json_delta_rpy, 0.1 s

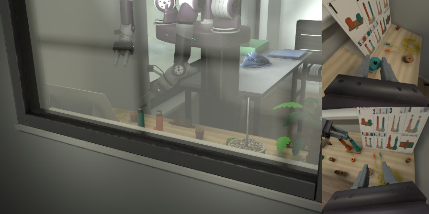R 330 -240 270, 61 42 -67, 56 -83 -1, 38. L 465 67 184, 42 -63 -65, -84 -55 0, 32. Base. Camera 1567 1337 766, -65 -68 -34, -72 70 -3

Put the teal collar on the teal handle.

{"left": {"position": {"x": 1.6, "y": -3.0, "z": -3.3}, "rotation": {"roll": 0.1, "pitch": 0.2, "yaw": -0.2}, "grip": 0.23}}
